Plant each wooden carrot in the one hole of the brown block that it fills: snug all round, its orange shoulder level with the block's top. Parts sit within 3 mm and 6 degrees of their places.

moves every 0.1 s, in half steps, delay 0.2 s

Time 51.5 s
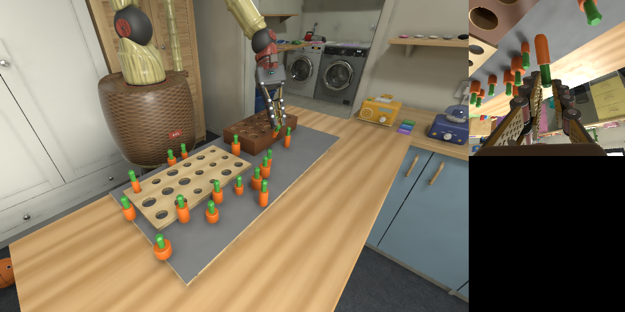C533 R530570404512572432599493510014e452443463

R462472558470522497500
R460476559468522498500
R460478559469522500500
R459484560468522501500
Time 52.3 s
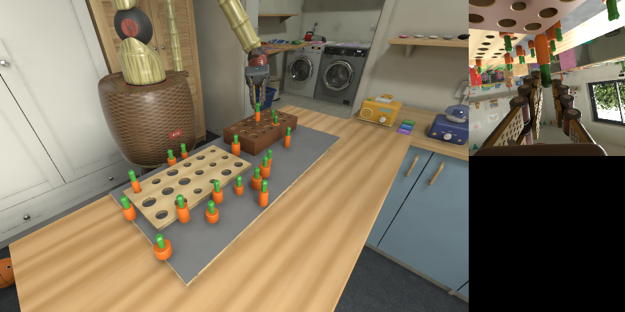C533 R516562429491534406599489487014e459453482

R487528510488510503500
Re556508516
R495502499500502500500
hold
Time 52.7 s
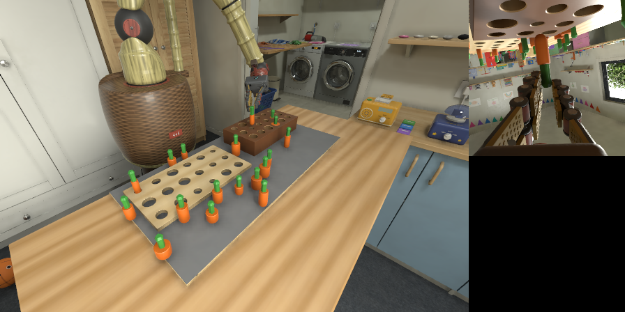C533 R513568434481521404597489479014e468465487

hold
hold
R496502500
R496506500
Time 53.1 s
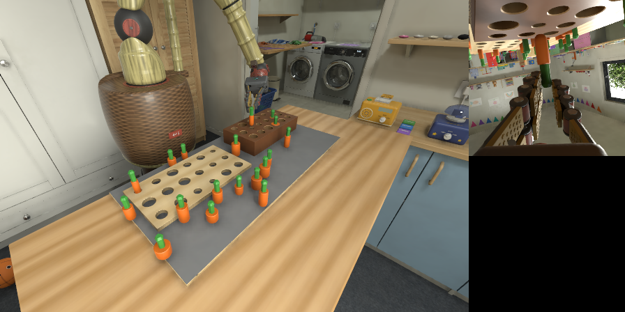C533 R513568434481521404597489478014e470465488

R497506499
R497506499
R497506499
R497508499
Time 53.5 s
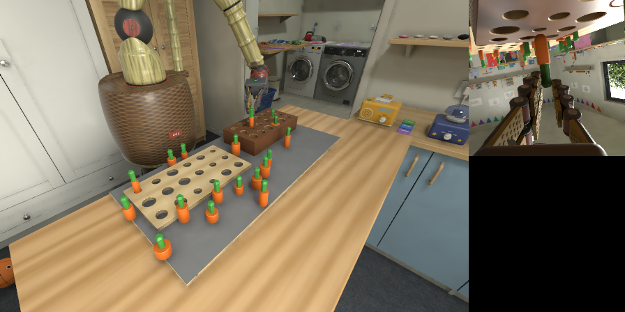C533 R513570434481521404597489478014e471466488

R497508499
R497508499
R497508499
R497508499
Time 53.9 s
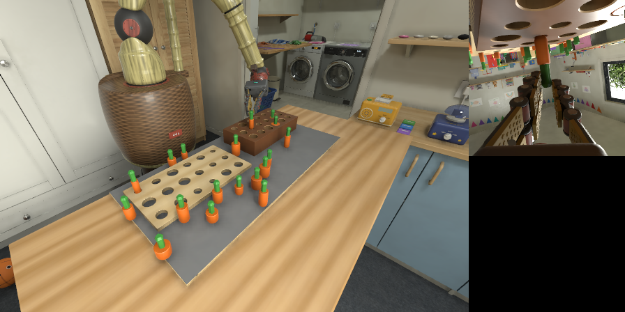C533 R513572434481521404597489478014e472468488

R497508499
R497508499
R497508499
R497506499
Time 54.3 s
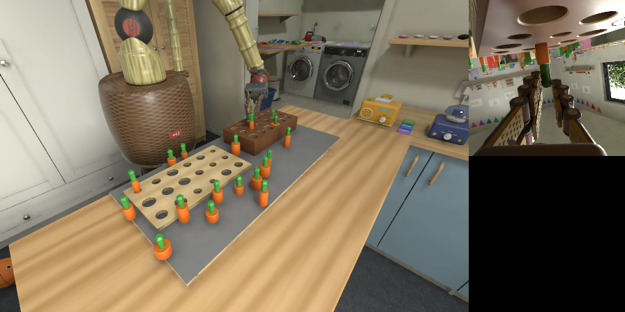C533 R513575434481521404597489478014e473469488

R497506499
R497506499
R497508499
R497508499
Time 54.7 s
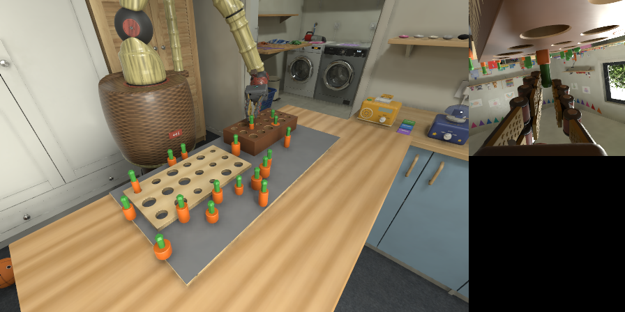C533 R513577434481521404597489478014e473471488

R497508499
R497506499
R497506499
R497506499
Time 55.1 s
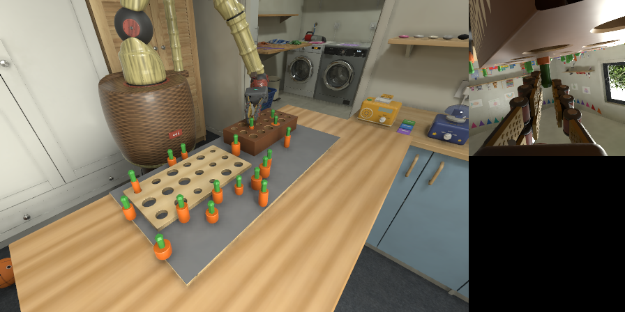C533 R513579434481521404597489478014e474473488

R497506499
R497506499
R497508499
R497508499
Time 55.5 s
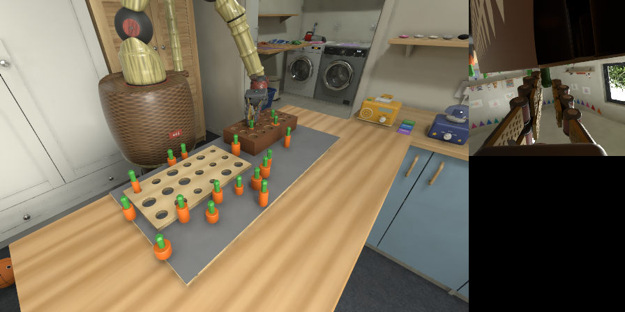C533 R513581433481521404597489478014e475474489

R497496499
R496496498
hold
hold
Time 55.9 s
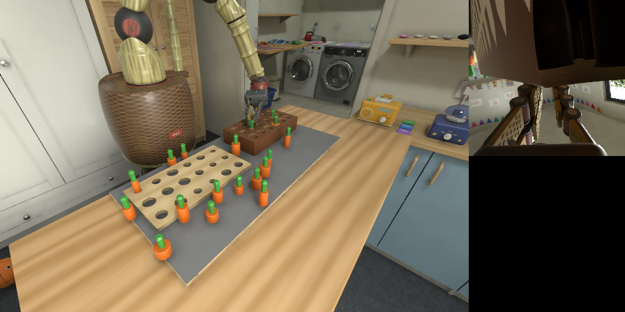C533 R513581434481521404597489478014e476475489

hold
hold
R497496499500500500515
hold
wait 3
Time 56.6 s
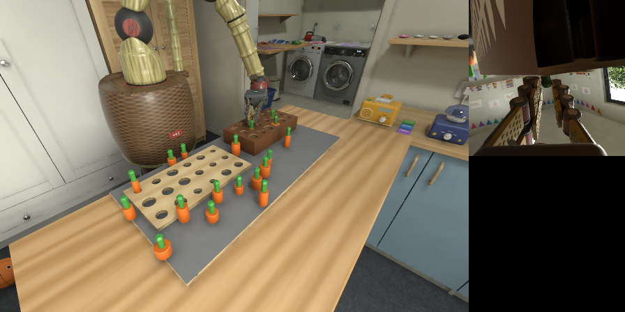C533 R513581433481522404597489478014e475474489

hold
hold
hold
hold
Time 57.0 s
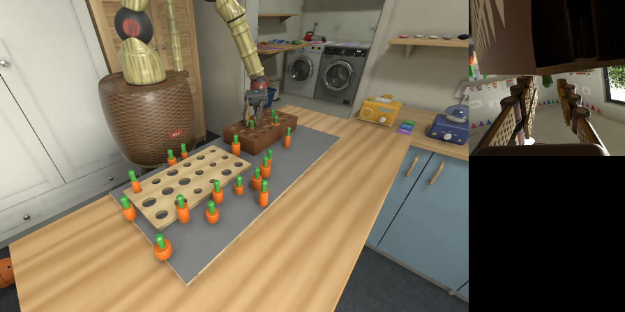C533 R513581433481521404597489478029e475474489

hold
R496484500
R496470500502502499500
R497468499511512498500
R497472499519524496500
R501476497522530494500
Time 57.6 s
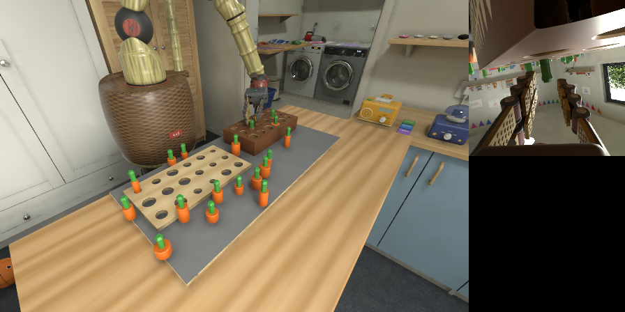C533 R513579433480522404597489478029e474472488

R503478498522530494500
R507480496522528494500
R507480496521528492500
R509482495520530490500
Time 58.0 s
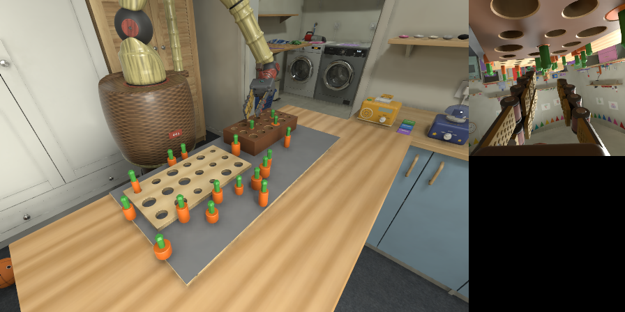C533 R513574433464536414590490458029e475465483

R510484494520530490500
R511486491520528490500
R514488492519528489500
R514490492518530487500
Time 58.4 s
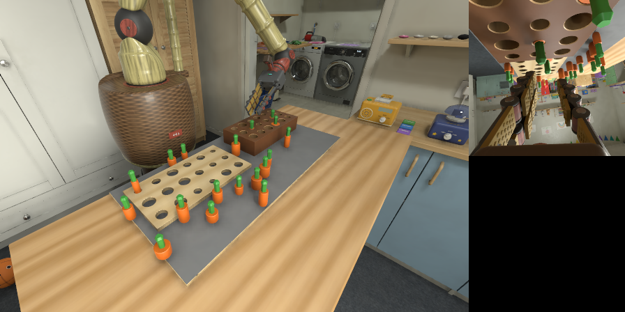C533 R516571432450551429579492439029e476460477

R514490492515530486500
R514492492515530486500
R514492492514528485500
R516492492513528483500
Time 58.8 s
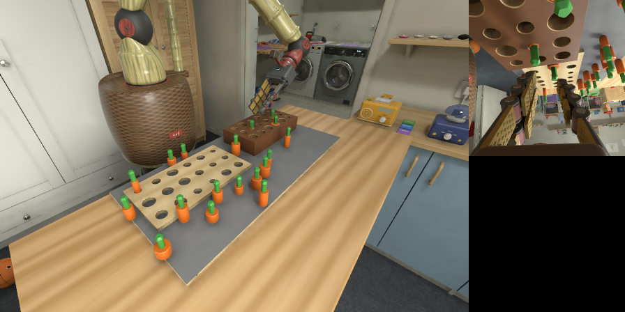C533 R519570430443563448563494423029e477458470

R516494492513530483500
R515496491511530484500
R517496490510530482500
R516496492510530482500
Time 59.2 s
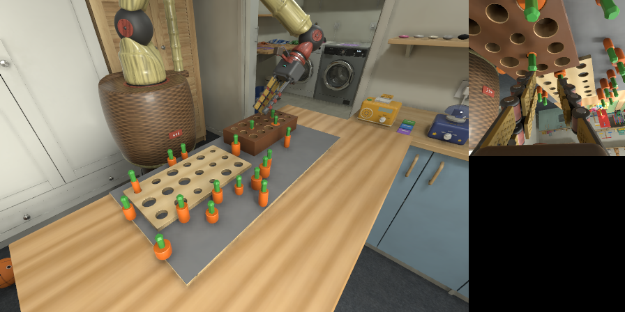C533 R523569429441574467544496411029e478456463

R514496492509530483500
R515496491508530481500
R518496491507530480500
R518496491505530481500
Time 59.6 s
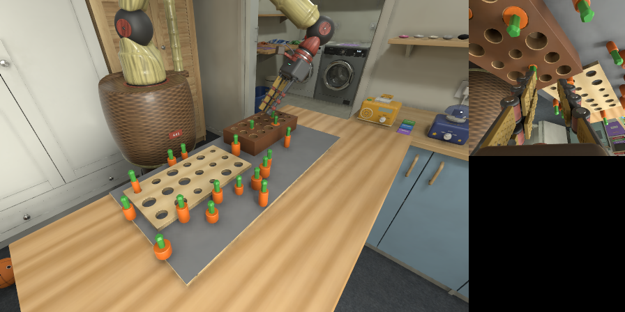C533 R527569427446583485523498403029e477455457

R516496492503530482500
R515496491502530480500
R515498491500530481500
R515498491500530481500
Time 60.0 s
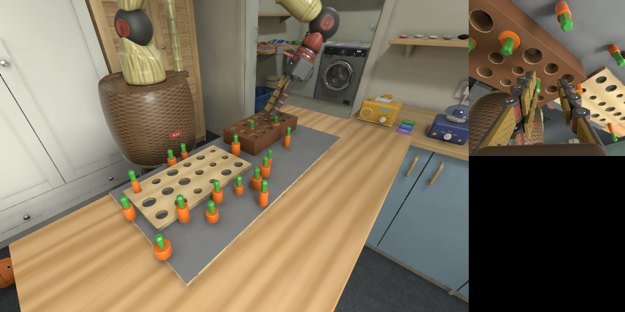C533 R531569425456590499501499400029e474453452

R518498491499530482500
R517498490498530480500
R517498490496530481500
R517498490496530481500
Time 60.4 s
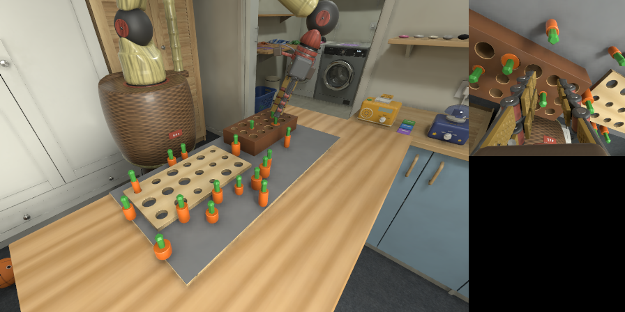C533 R535569423469595507478500402029e470451450

R517500490494530482500
R516500492492530484500
R517500490491530482500
R515504491490530483500
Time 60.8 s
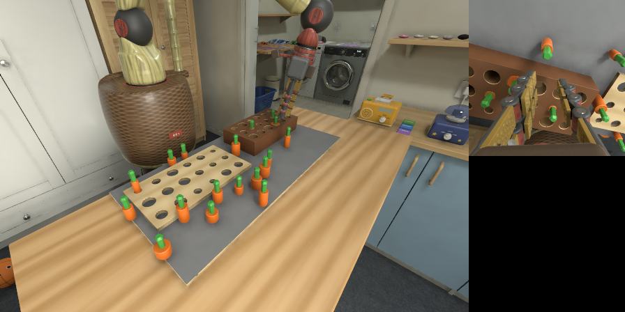C533 R540570420483598508457500410029e466449449

R513506490491530485500
R509510495490524487500
R504512495492518491500
R500508500497510495500
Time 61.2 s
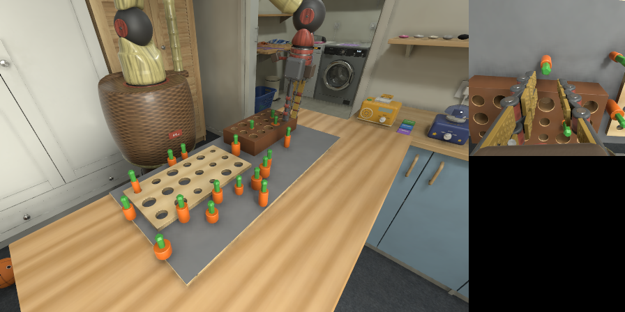C533 R543571418495600504438500421029e463448450

R498500501499504498500
R497496499
Re494522501
hold
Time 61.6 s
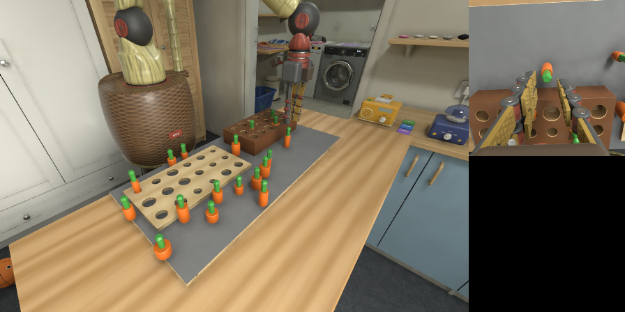C533 R544574418499600500432500427029e462448451

hold
R497510502
R495524503
R495534503
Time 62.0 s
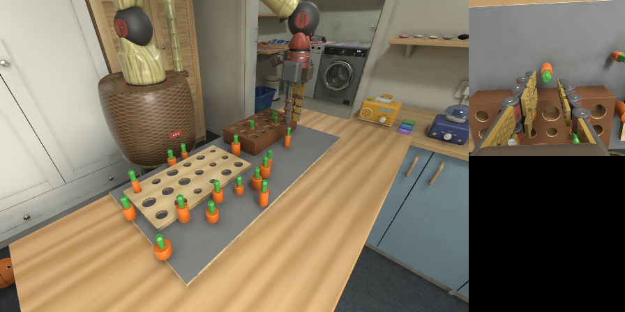C533 R544574418500600500432500427029e461449451

R497532502499500498471
R497528502
R497522502
R496510500
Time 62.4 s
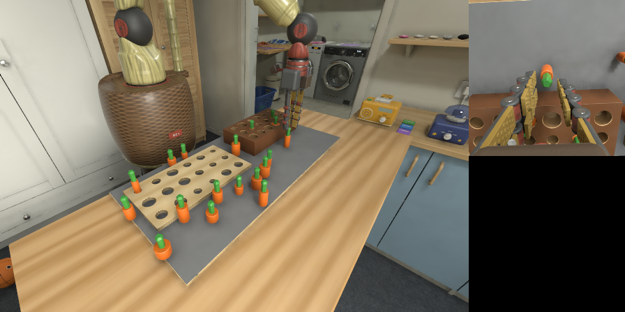C533 R544580418499600500432500427029e463452450

Re502520496
R497496499
hold
hold
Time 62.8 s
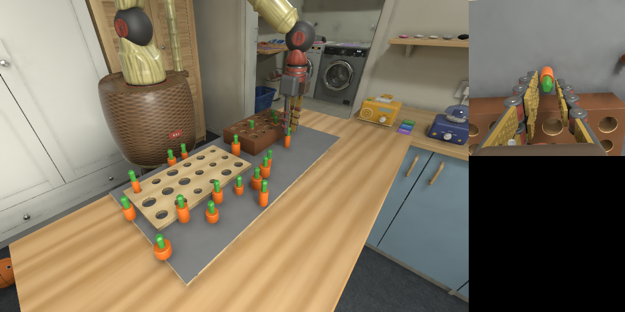C533 R544584418500600500432500427020e463454450

hold
hold
R497480499
R497462502e494494501
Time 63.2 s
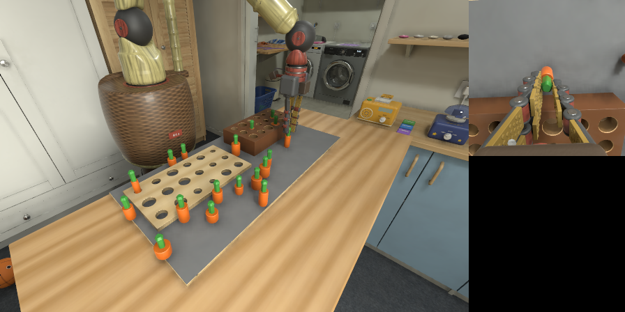C533 R544584418500600500432500427014e463454450

R491432505e482478506
R479416512e470468513
R463414527
R439436546
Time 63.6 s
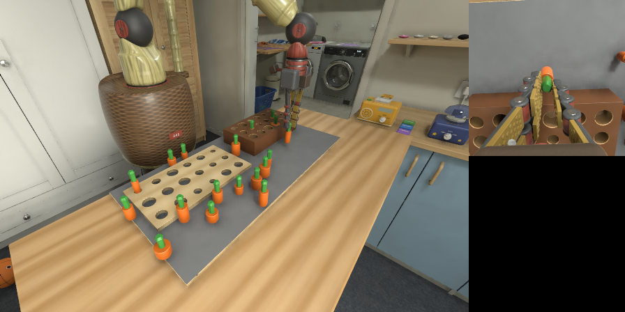C533 R543577419500600500432500427014e460451452

R425454559
R419468563
R419486560
R430496551
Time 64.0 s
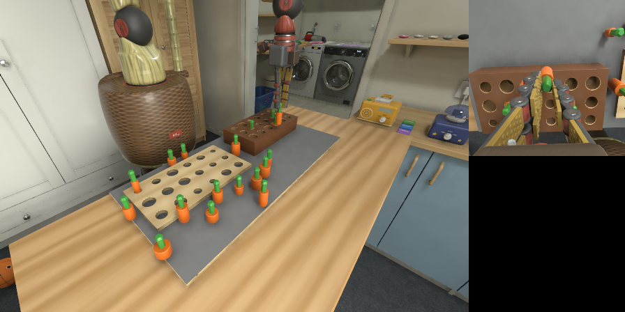C533 R534563427501600499432500427014e446441459

R455510534
R477518516
hold
R497504499
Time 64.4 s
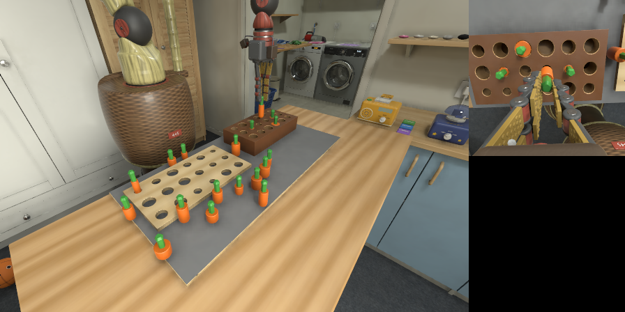C533 R520562438501600499432500427014e435436464

hold
hold
R497506502
R497518502
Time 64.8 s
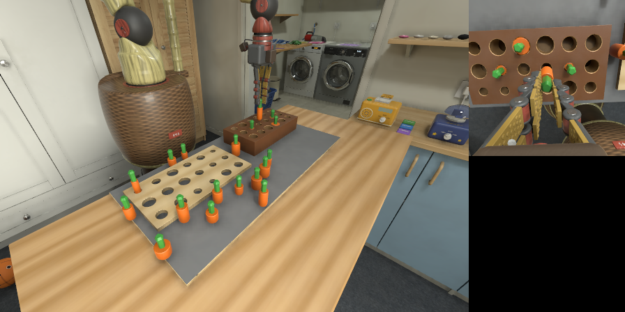C533 R520564439500600500432500427014e436437464

R496522500
R497520499
R497520499
R496524500
